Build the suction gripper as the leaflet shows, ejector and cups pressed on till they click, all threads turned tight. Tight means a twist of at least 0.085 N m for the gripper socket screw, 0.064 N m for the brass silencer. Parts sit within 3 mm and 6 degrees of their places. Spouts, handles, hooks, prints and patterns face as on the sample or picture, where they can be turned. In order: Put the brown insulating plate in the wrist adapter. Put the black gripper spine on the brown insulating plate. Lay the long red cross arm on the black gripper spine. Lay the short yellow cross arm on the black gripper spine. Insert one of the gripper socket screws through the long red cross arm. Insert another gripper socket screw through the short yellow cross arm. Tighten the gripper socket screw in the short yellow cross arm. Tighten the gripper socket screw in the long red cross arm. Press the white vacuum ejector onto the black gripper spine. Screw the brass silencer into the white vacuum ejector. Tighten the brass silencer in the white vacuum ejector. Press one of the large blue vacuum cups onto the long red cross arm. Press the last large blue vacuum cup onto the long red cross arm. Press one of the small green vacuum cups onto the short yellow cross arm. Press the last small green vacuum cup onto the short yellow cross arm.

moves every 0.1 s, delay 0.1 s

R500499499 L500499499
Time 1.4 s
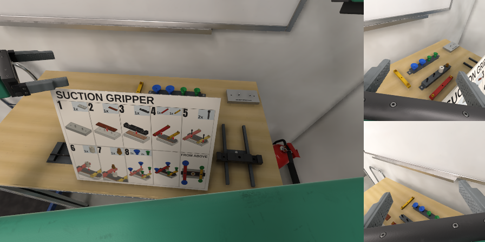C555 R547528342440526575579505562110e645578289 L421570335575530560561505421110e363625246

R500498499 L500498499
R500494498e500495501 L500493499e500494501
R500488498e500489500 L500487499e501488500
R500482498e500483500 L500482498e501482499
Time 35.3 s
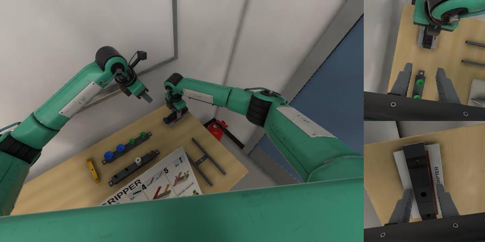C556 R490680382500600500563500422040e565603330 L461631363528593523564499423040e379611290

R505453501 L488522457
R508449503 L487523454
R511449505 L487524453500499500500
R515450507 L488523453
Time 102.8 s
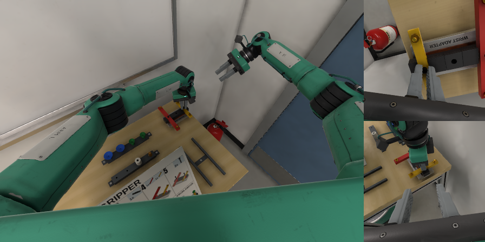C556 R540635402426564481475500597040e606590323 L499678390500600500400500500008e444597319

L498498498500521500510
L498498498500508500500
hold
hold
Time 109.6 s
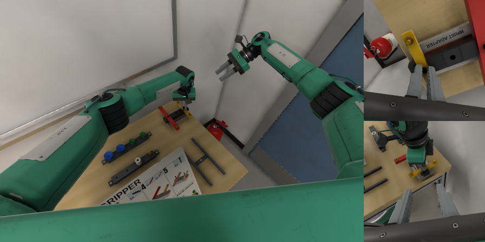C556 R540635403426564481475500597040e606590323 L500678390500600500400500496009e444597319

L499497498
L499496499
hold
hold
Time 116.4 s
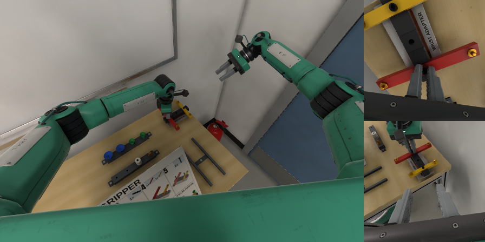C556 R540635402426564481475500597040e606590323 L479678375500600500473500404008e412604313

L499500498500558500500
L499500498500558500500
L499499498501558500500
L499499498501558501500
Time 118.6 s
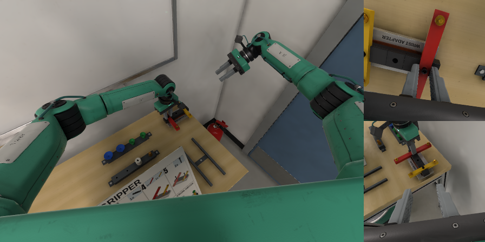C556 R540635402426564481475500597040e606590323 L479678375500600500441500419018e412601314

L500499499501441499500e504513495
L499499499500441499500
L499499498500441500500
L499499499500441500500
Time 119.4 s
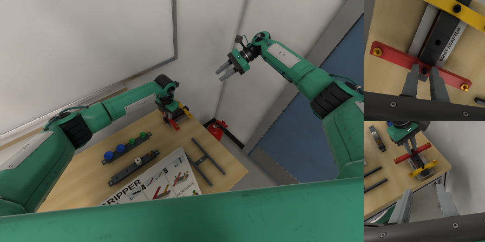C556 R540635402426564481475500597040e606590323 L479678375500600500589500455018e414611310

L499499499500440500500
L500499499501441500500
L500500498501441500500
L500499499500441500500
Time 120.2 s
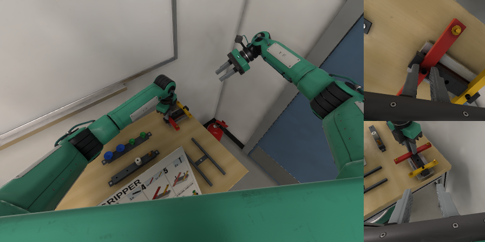C556 R540635402426564481475500597040e606590323 L479678375500600500529500596018e420622303

L499499499500444500500
L500500499500462500500
L500499499500482500482
hold
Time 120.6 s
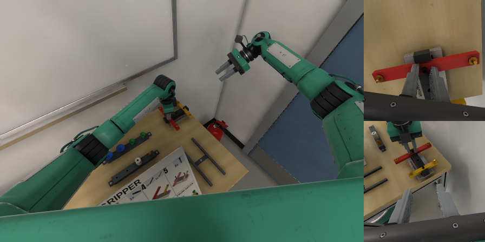C556 R540635402426564481475500597040e606590323 L479678375500600500472500596017e423625301

hold
hold
L499499499500504500500
L499499499501525500500
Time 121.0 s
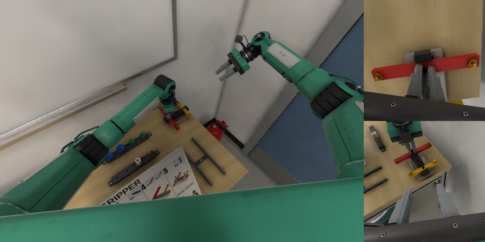C556 R540635402426564481475500597040e606590323 L479678375500600500473500596008e423625301

L499500499501547500500
L498500499500558501500e493488509
L498500499500561501500
L498500499500561501500
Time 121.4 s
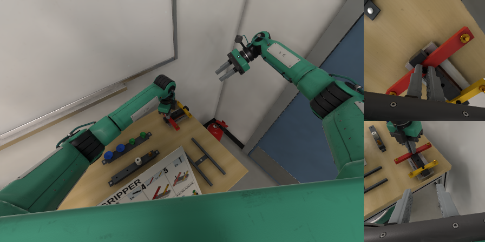C556 R540635403426564481475500597040e606590323 L479677375500600500558500582008e419621304

L499501499501561500500
L499501499501561500500
L499501500500562500500
L499501500500561500500
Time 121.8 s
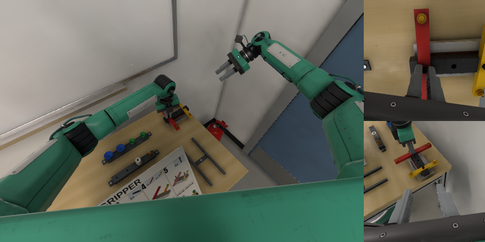C556 R540635403426564481475500597040e606590323 L479677376500600500599500517008e415614308

L499501500501561500500
L499501499501561500500
L500501499501561500500e500490506
L500501499500561500500
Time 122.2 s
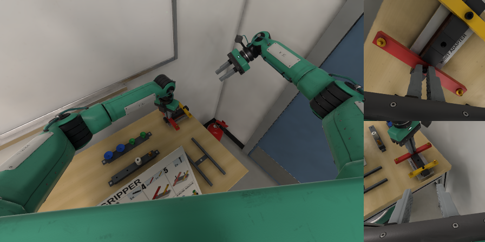C556 R540635403426564481475500597040e606590323 L479678376500600500575500434008e413609311

L500501499500561500500
L500501499500561500500
L500501499501561500500
L500501498501561500500
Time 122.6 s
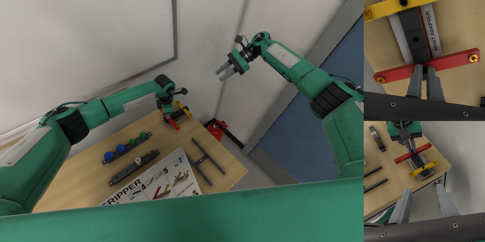C556 R540635403426564481475500597040e606590323 L479678376500600500496500400008e412604313

L500500498500561500500
L500500498500562501500e503494504
L500500497500562501500
L500500497500561500500
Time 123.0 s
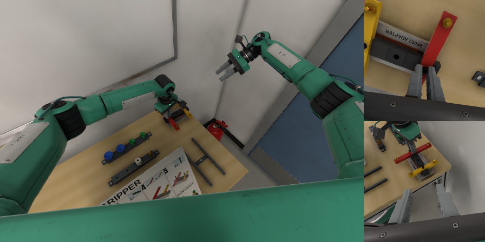C556 R540635402426564481475500597040e606590323 L479677376500600501419500441008e411600315

L500500497499561500500
L499500497500561501500
L499499497500557501500
L499499498500541501500
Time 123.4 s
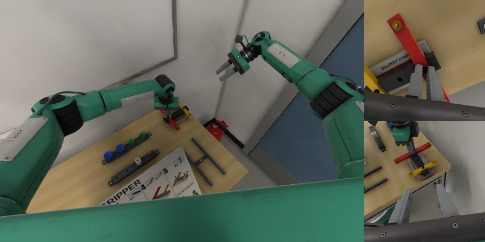C556 R540635402426564481475500597040e606590323 L479678375500600501405500532008e411596316

L499499498499522500510
L499499498500509500500
L499499499
hold
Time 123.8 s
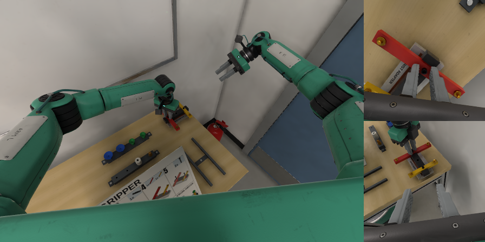C556 R540635402426564481475500597040e606590323 L479678375500600500410500544018e411595317

hold
hold
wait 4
L499499499500476500500
L499499499500452500500
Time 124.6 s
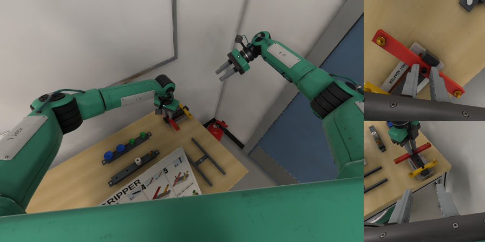C556 R540635402426564481475500597040e606590323 L479678375500600500405500532018e411595317

L500500499500442500500
L500499499500442499500e504512496
L499499499500441499500
L499500498500441500500
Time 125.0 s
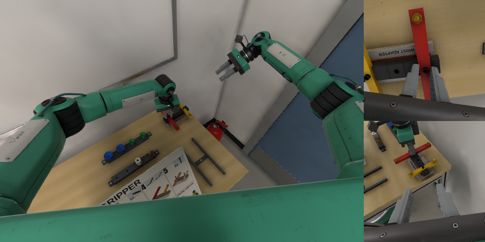C556 R540635402426564481475500597040e606590323 L479678375500600500414500449018e411600315

L499499499500441500500
L500499499500441500500
L499499499500441500500
L499499498500442500500
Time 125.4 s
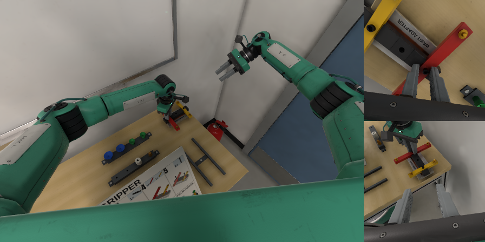C556 R540635402426564481475500597040e606590323 L480678376500600500483500401018e412603314

L499499499500441500500e504513493
L499499499501441499500
L499499498501441500500
L499498499500441500500
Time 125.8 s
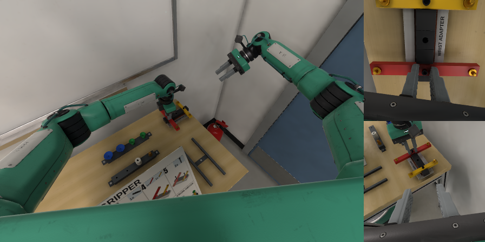C556 R540635402426564481475500597040e606590323 L479678375500600500564500423018e413608311

L500499499500441500500
L499500499500442500500
L499499499500442500500
L499499499500441500500e509514493
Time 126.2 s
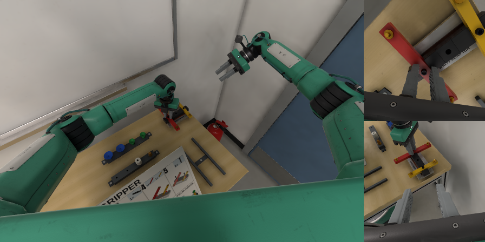C556 R540635402426564481475500597040e606590323 L479678375500600500600500498018e415612309

L500499499500441500500
L500499498500441500500
L500499499501441500500
L499499499501442500500
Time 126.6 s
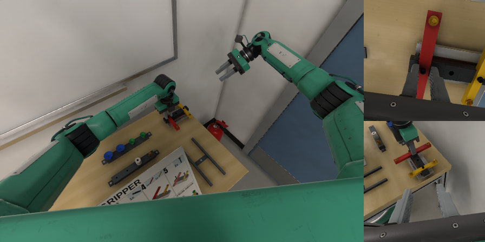C556 R540635402426564481475500597040e606590323 L479678376500600500566500575018e418618305

L499499498500441500500
L499498499500445499500e514512492
L500499499500462499500
L499500499500482500482
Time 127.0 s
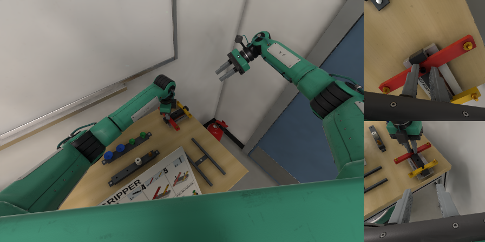C556 R540635402426564481475500597040e606590323 L479678375500600500498500600018e421624302

L499499499500494500500
hold
hold
L499499499500505500500
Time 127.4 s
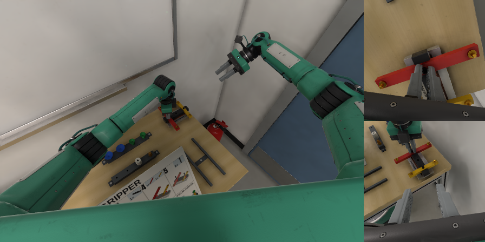C556 R540635402426564481475500597040e606590323 L479678375500600500492500600008e422624301

L499499499500524500500
L499499499501546501500
L499500499501557501500
L499500499500559500500
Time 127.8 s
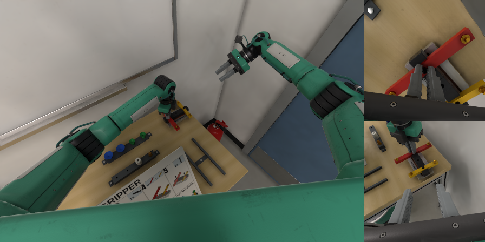C556 R540635403426564481475500597040e606590323 L479678376500600500546500589008e419620304

L499500499500558500500
L499500499500559500500
L499500499501559500500e497490508
L500500499501559500500
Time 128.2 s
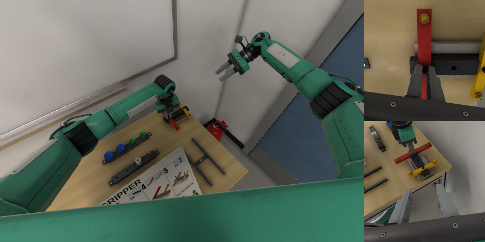C556 R540635403426564481475500597040e606590323 L479678376500600500599500512008e415614308

L500500499501559500500
L500500499500559500500
L500500499500559500500
L500500499500559500500
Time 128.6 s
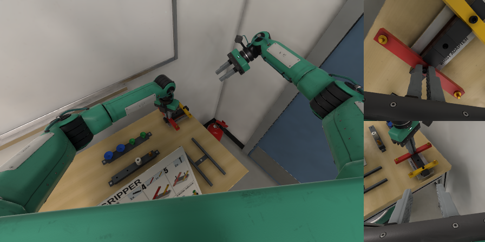C556 R540635403426564481475500597040e606590323 L479678376500600500580500440008e413609311

L500500499501559500500
L501500499501559500500
L501500499500559500500
L501500498500559500500e503494504
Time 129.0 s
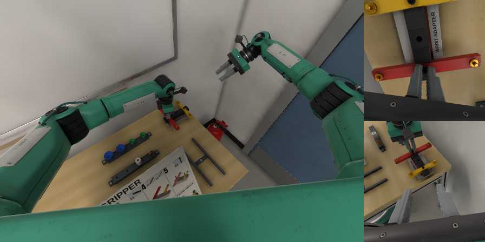C556 R540635403426564481475500597040e606590323 L479678376500600500496500400008e412604313

L501500498500559500500
L501500498500559500500
L501500498500559500500
L500500497500559500500
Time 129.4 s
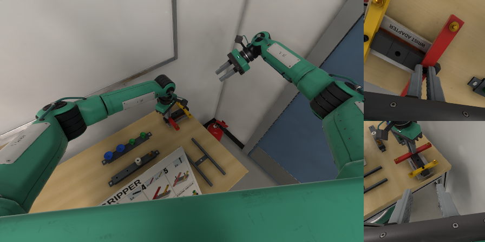C556 R540635402426564481475500597040e606590323 L479678376500600500428500430008e412600315

L500500497500559500500
L500499498500559500500
L500499498500559500500
L499499498500555501500
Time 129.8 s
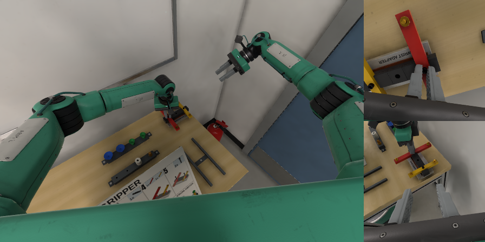C556 R540635402426564481475500597040e606590323 L479678376500600500400500510008e411596316

L499499498500539501500
L499499498500522500510
L499499498500509500500
hold
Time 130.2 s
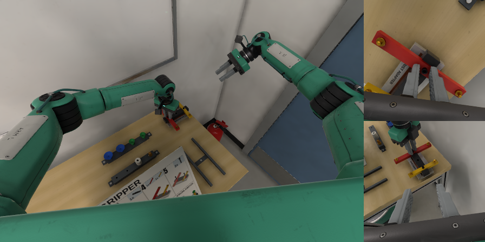C556 R540635402426564481475500597040e606590323 L479678375500600500412500547018e411595317

hold
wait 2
L499499499500476500500
L499499499500453500500e503510497
L499499498500443500500
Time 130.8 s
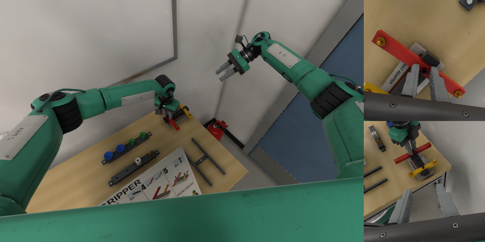C556 R540635402426564481475500597040e606590323 L479678376500600500403500526018e411596316

L499498499500442500500
L499498499500442500500
L499499498500442499500
L499499499500442499500
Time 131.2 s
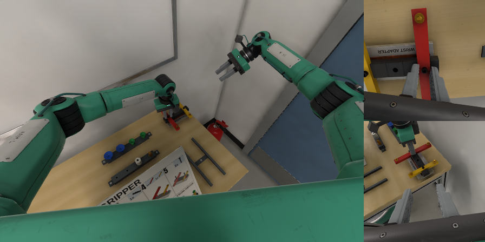C556 R540635402426564481475500597040e606590323 L479678375500600500423500436018e411599315

L499499499500441500500
L500499499500441500500e506512495
L500499499500442500500
L499499499500442500500
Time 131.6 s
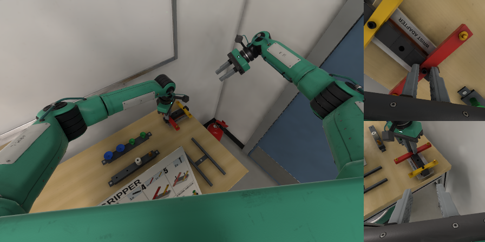C556 R540635402426564481475500597040e606590323 L479678376500600500488500401018e412604313

L499499499500442500500
L499499499500442500500
L499499499500442500500
L499499499501442500500e506513494
